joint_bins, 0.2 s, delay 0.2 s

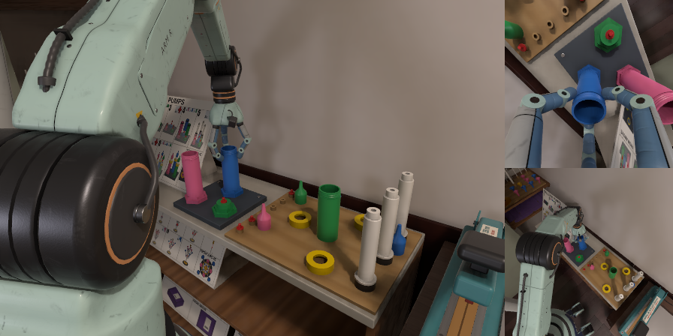R joints -48 42 76 -6 56 -79, 394 444 142, 0 0 -100, -64 77 0, 44, tips 0 -29 146, 25 15 146, -27 16 146. Torso joints 284. Base. Camera -22 -268 448, 52 75 -40, 81 -59 -5

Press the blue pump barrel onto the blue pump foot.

128 128 128 128 128 128 106 128 126 128 130 129 128 126 130 129 128 128 128 128
